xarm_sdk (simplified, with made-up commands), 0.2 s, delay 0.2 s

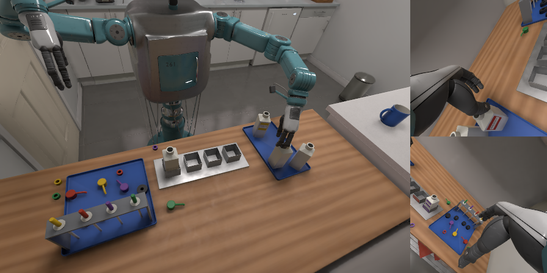R 373 -416 395, 0 0 -100, 100 0 0, 96, tips 15 -12 123, 21 106 124, 4 106 125. L 664 213 175, 0 0 -100, -84 54 0, 35, tips 15 -22 125, 24 -72 125, 6 -73 125. Base. Camera 959 -300 710, -57 35 -75, 42 90 10
right.set_servo_cartesian([373.0, -415.6, 394.8, 179.8, -0.2, 90.1])
right.set_gripper_position(850)
right.move_thumb(15.0, -12.0, 123.1)
right.move_index(21.2, 105.6, 124.3)
right.move_middle(4.0, 106.3, 125.3)
left.set_servo_cartesian([664.2, 212.7, 174.8, -180.0, 0.0, -122.7])
left.set_gripper_position(313)
left.move_thumb(14.9, -21.8, 124.6)
left.move_index(23.8, -71.8, 125.2)
left.move_middle(6.1, -72.5, 125.4)
base.move(0.0, 0.0, 0.0)

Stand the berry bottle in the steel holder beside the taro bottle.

right.set_servo_cartesian([373.2, -415.7, 394.5, 179.9, -0.2, 90.1])
left.set_servo_cartesian([678.7, 255.3, 170.4, -179.9, 0.3, -120.5])
left.move_thumb(15.6, -21.5, 123.8)
left.move_middle(6.1, -71.8, 124.7)
base.move(0.0, -0.1, 0.0)
